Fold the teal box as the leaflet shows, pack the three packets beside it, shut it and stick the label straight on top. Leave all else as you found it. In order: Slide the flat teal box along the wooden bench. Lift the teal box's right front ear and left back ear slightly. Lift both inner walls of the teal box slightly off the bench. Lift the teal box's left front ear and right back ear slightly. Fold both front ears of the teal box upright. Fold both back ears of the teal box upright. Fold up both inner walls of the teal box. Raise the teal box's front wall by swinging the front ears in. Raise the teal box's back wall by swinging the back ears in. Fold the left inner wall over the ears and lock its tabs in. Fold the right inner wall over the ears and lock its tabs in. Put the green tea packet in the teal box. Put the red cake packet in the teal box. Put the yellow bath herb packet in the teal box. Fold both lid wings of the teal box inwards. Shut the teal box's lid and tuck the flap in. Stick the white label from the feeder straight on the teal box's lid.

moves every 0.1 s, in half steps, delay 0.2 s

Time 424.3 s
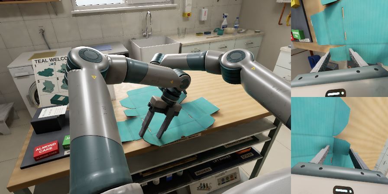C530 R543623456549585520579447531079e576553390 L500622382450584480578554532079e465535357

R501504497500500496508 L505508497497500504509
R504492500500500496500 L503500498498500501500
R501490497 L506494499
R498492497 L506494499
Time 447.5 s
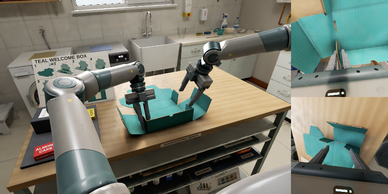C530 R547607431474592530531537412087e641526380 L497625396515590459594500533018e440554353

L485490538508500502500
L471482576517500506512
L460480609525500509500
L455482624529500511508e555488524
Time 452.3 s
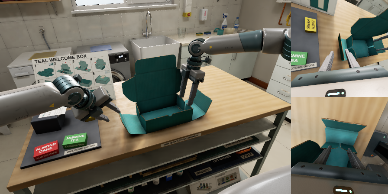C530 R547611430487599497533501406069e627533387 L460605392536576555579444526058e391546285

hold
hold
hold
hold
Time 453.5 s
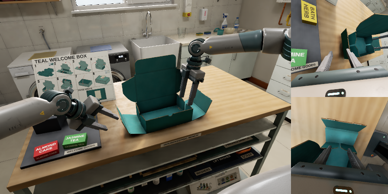C530 R547611430486599497533501405069e627533387 L459610392544574552574438526058e389551283

L487506510494502515500
L496528514492502523500
L515548515493500520500
L548536521500500500500
L575510527509500475500
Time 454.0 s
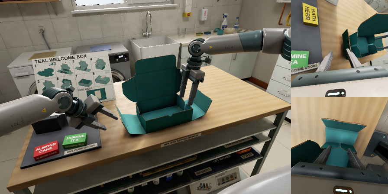C530 R547611430487599497533501405069e627533387 L458612393538578549579444527058e391548288

L594478532515500457500e498534522
L604464534517500452500e504528528
L609464535513500465500
L609470535
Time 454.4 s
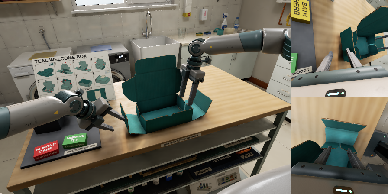C530 R547611430487599497533501405069e627533387 L469614398547571552572435525058e392551293

L601478533501502497500
L590484530496502509503
L579488527492500523503
L570492523488500536504e589404597
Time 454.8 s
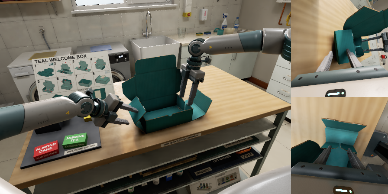C530 R547611430487599496533501405069e627533387 L485610403554564554564427522058e397547304

L555498517483500551500e609388600
L539506512480500562500
L522516506477500570497
L511522503477500573495
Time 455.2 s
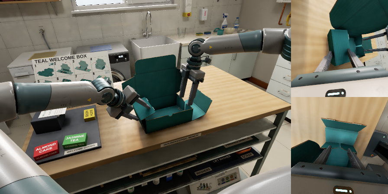C530 R547611430487599497533501405069e627533387 L495609406541577549577442526065e412531318

L502530499477500573500e656422589
L496536497476500568494e652440582
L491538496482500554500
L485538494488500536487
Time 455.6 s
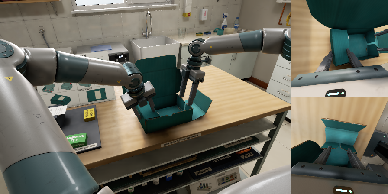C530 R547611430486599496533501405069e627533387 L497613407508592539593478531054e434517332

L483534494
L480532493498500508490
L480526493498500501483
L482522492500500500476e475526505
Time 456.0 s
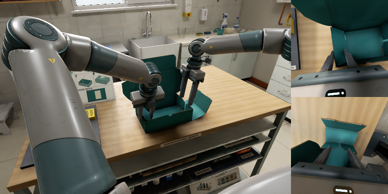C530 R547611430486599496532501405069e627533387 L495619406489594533595500532031e443516337

hold
L494520497
hold
L497516499497500499500
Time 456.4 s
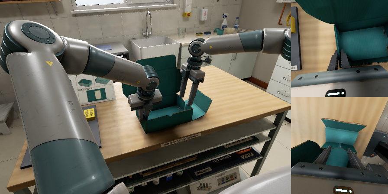C530 R547611430486599496532501405069e627533387 L492620406489594533595500532010e440517337

L499516498497500499497
L499516498497500499497
hold
hold
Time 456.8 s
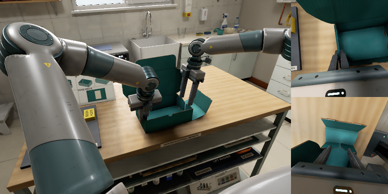C530 R547611430486599496532501405069e627533387 L492620406489594534595499532009e440518337

hold
hold
R501518493
R498492497
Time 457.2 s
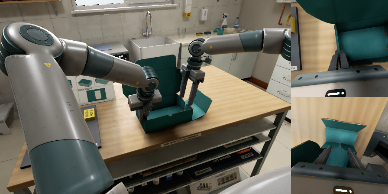C530 R547611430486599496532501405068e627533387 L492620406489594533595500532009e440518337

R489462497500494500500
R464448493505476504500
R433442487510454510494
R411460481515432515500
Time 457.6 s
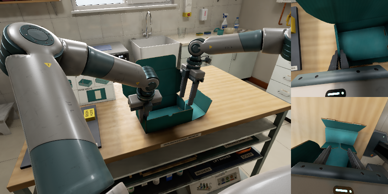C530 R546610430487599496534501406070e626532387 L492620406489594533595500532008e440518336

R399476479518418520485
R393488477519412521500e459528516
R391494477520410523486e454530517
R391498477520408523500
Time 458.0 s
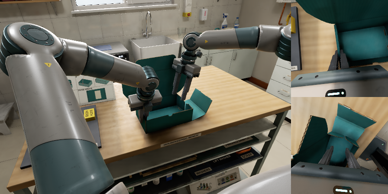C530 R533603428480598498564511424049e621533388 L492620406489594533595500532008e440518337

R391502477522408522485
R392504476522408522500
R391506477523408524488
R391506477521408525500
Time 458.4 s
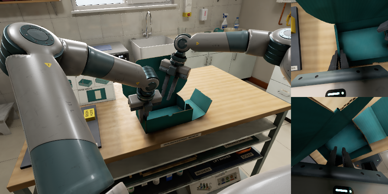C530 R516603424470595496590527465020e612539391 L492620406489594533595500532008e440518337

R391508477520412523494
R392508476517430518500
R398512477511452512500e408532499
R424532483e430528498
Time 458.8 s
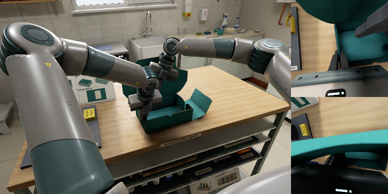C530 R497604420461591488590540518000e601547394 L492620406489594533595500532008e440518337

R456550490
R485548497
R497532499
hold
